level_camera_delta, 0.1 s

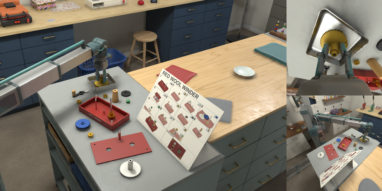R -222 946 1568, -1 100 0, 88 0 -48, 34. Base. Camera 986, 2 56 83, 100 -4 0

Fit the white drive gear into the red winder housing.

R501482499 B500500500
